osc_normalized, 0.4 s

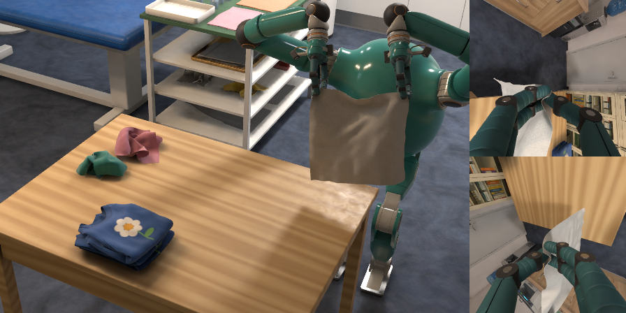R 549 -94 1107, 62 30 -73, -78 8 -63, 0, tips 0 -5 146, 12 3 147, -12 4 147. L 549 147 1156, 66 36 -66, 72 -5 69, 0, tips 0 3 142, 12 -4 144, -12 -7 145. Base. Camera 2165 428 1978, -75 -36 -55, -45 89 2

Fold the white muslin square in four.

[-0.024, 0.007, 0.066, -0.255, -0.117, -0.103, 1.00, 0.000, 0.000, 0.000, 0.000, 0.000, 0.000, 0.000, 0.000, 0.000, -0.030, 0.042, -0.187, -0.026, -0.032, 0.034, 1.00, 0.000, 0.000, 0.000, 0.000, 0.000, 0.000, 0.000, 0.000, 0.000, 0.000, 0.000, 0.000]
